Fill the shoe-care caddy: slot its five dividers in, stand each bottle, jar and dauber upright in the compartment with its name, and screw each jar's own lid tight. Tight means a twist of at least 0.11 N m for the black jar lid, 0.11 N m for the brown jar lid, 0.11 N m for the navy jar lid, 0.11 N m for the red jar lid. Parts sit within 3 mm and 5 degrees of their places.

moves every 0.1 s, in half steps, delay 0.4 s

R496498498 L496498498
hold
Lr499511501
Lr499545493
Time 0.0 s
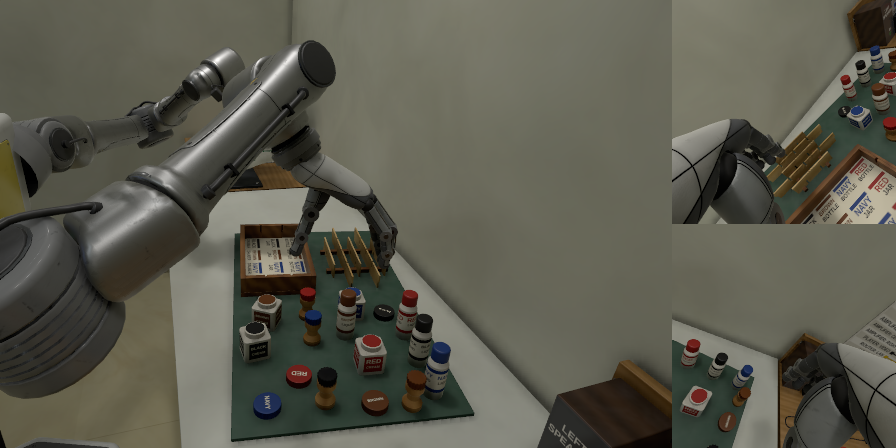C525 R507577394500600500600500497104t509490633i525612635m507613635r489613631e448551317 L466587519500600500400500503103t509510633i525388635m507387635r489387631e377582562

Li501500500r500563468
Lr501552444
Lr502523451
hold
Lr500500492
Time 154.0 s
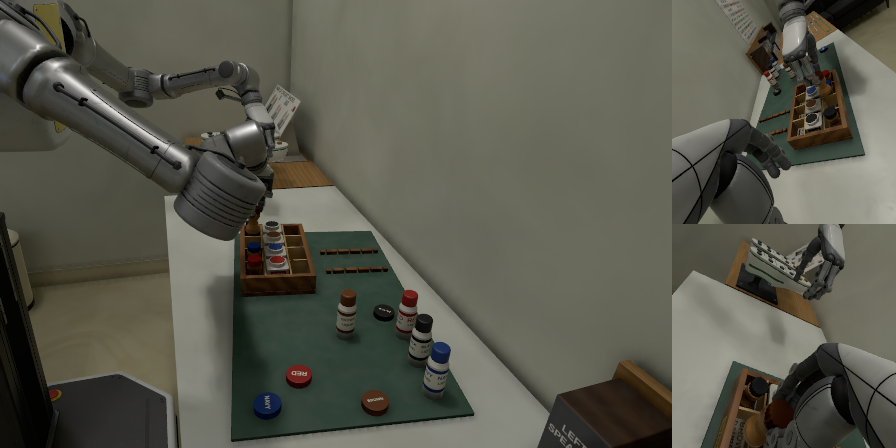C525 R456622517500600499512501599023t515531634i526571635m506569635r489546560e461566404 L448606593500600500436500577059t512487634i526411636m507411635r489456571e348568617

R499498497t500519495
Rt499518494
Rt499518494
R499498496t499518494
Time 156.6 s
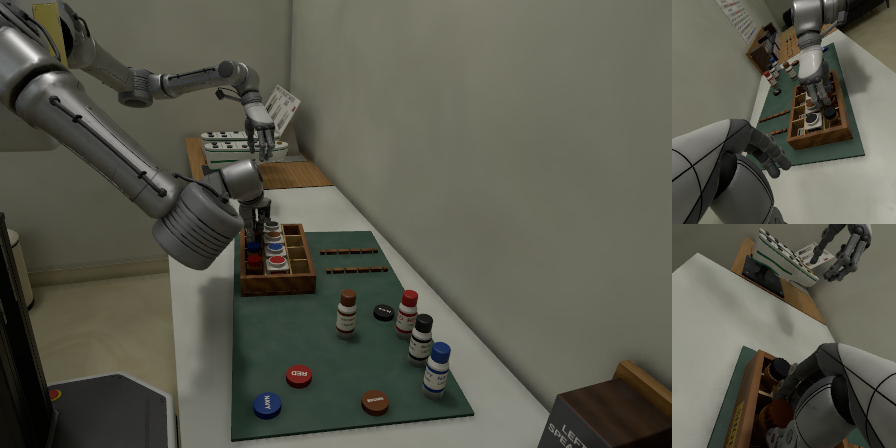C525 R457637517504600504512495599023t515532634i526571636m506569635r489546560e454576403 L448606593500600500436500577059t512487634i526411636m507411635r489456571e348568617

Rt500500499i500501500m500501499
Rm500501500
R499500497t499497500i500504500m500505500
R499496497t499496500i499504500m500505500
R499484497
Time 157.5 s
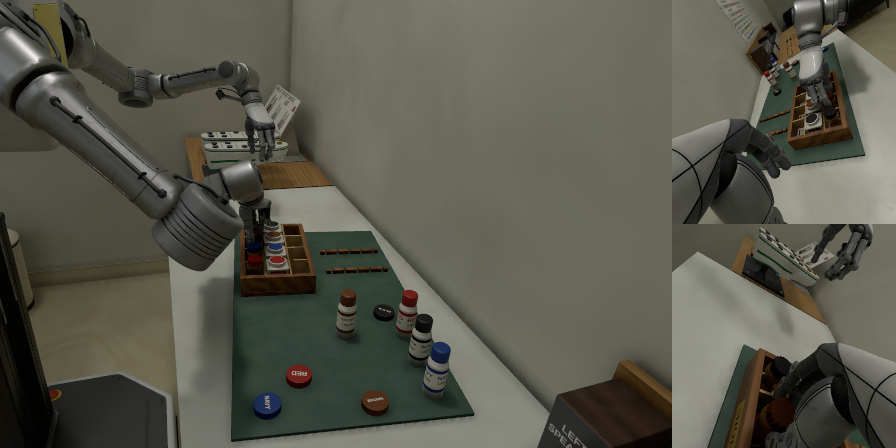C525 R457638517504600504512495599033t515527634i526577636m506575635r489546560e454576403 L448606593500600500436500577059t512487634i526411636m507411635r489456571e348568617

R561460420499516502500r500500504
R568478412499520502500
R570490410497524501500
R570494410497528501500r500500501
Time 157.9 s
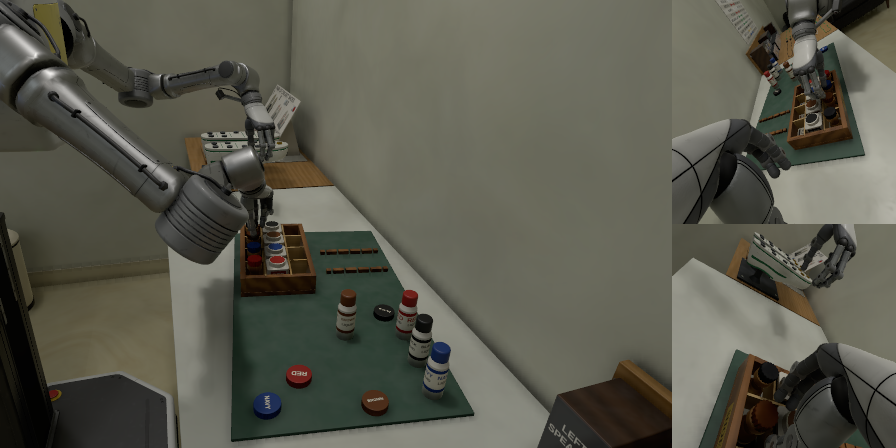C525 R461627512504600504515495599035t514525634i526576636m506576635r489543568e457568395 L448606593500600500436500577059t512487634i526411636m507411635r489456571e348568617

R570496410497532501500e481472440
R570500410499534502500e481474446
R573500409499536502500
R571500408497536501500
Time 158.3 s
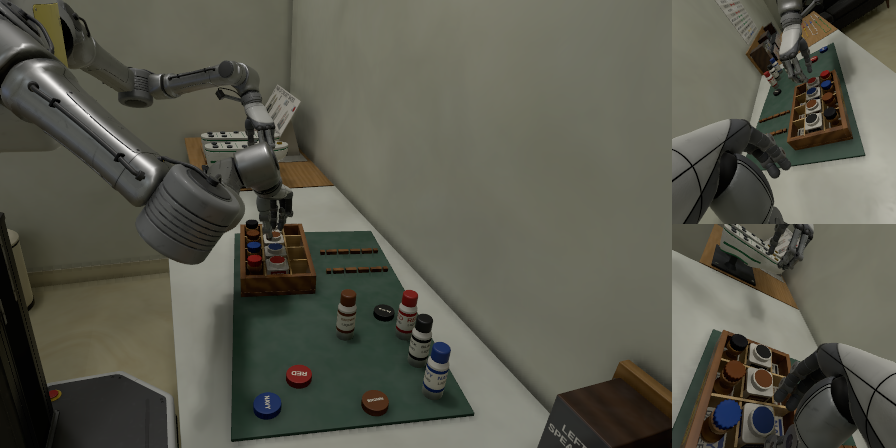C525 R473623497503600503528496596035t514525634i526576636m506576635r489543571e456563384 L448605592500600500436500577059t512487634i526411636m507411635r489456571e348568617

R570498410497536501500
R570500410499532502500
R570498410499526502500
R570498412497522501500
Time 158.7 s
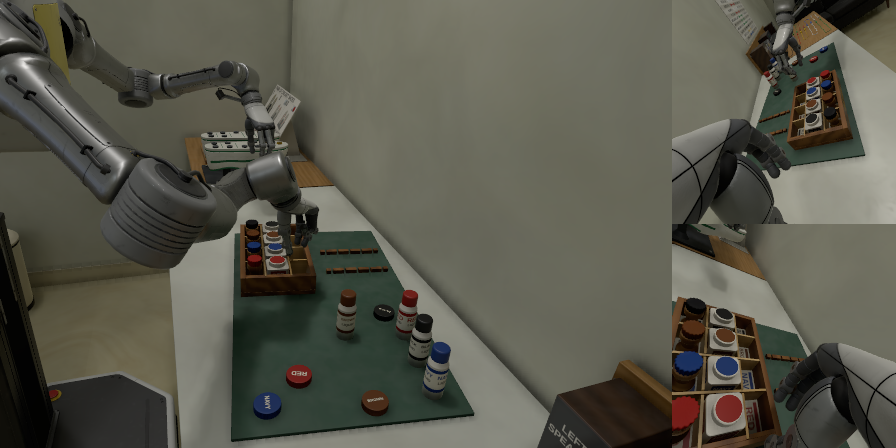C525 R488623478502600502550497587035t514525634i526576636m506576635r489543571e451557371 L448606592500600500436500577059t512487634i526411636m507411635r489456571e348568617

R566498415498518499500
R556500427500514500500
R540498446500510500500
R524496468
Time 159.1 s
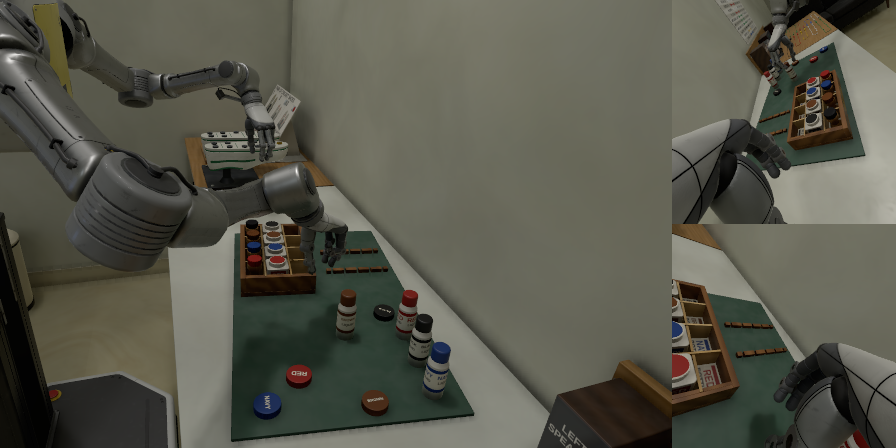C525 R505623457500600501569499572035t514525634i526576636m506576635r489543571e446551362 L448605592500600500436500577059t512487634i526411636m507411635r489456571e348568617

R509496486
hold
R497498501
hold
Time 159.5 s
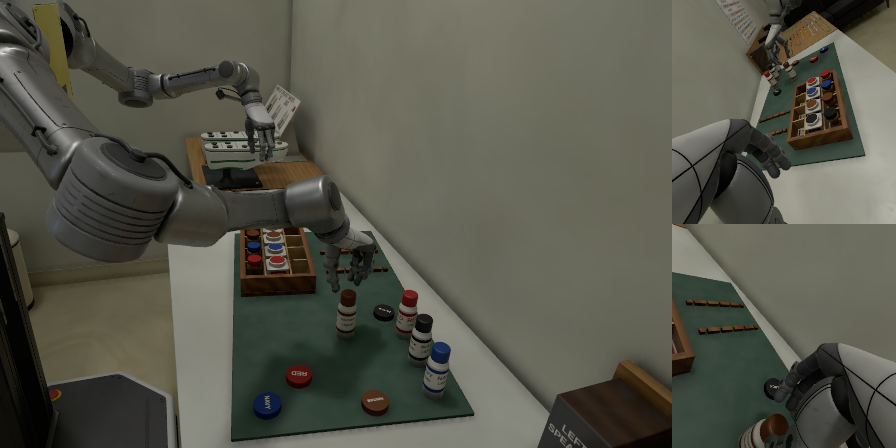C525 R516623444500600500576500565035t514525634i526576636m506576635r489543571e445547359 L448605592500600500436500577059t512487634i526411636m507411635r489456571e348568617

hold
hold
R497500501
hold
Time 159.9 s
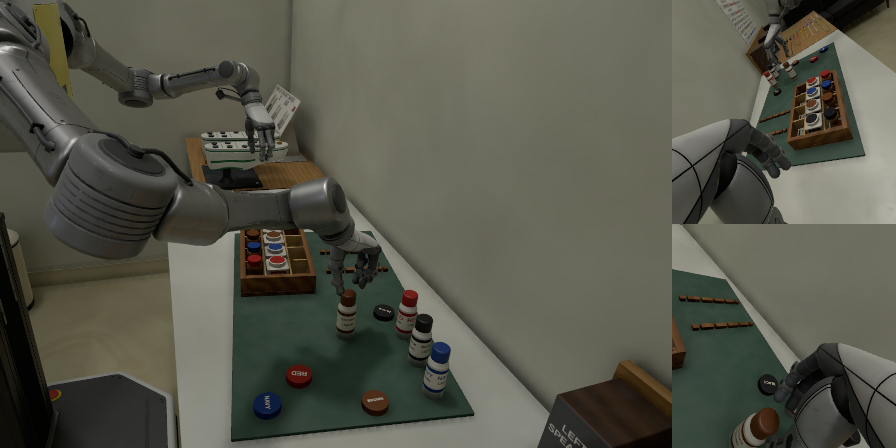C525 R516623443500600500576500565035t514525634i526576636m506576635r489543571e445547359 L448605592500600500436500577059t512487634i526411636m507411635r489456571e348568617

R497498501
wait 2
R499506502
R503516503
R501524503e506514513
R499526502e504514512
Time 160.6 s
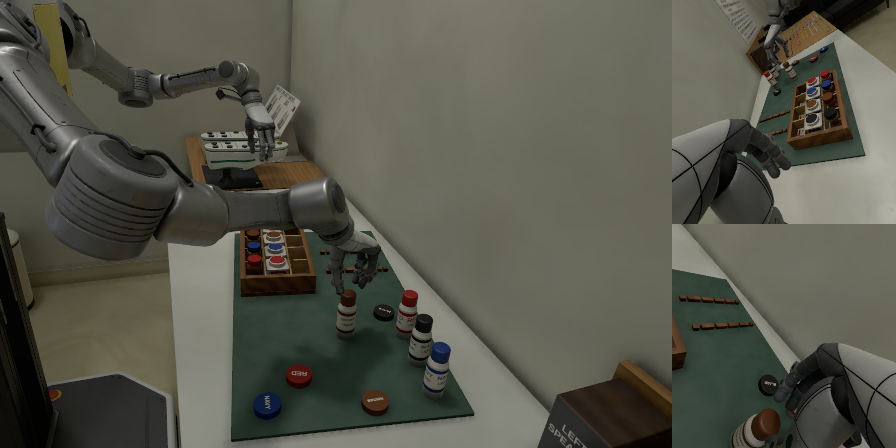C525 R516623444500600500576500565035t514525634i526576636m506576635r489543571e445547359 L448605592500600500436500577059t512487634i526411636m507411635r489456571e348568617

R498522499
R496518499
R496510499
hold
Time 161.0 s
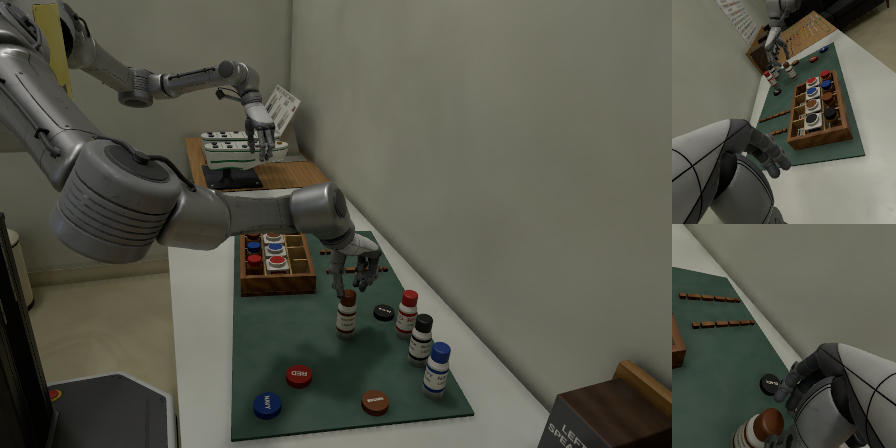C525 R517626444500600500576500565035t514525634i526576636m506576635r489543571e446549360 L448605592500600500436500577059t512487634i526411636m507411635r489456571e348568617

hold
R498500499t500502500i500498500
Rt501505500i500494500m501496501
R498500499
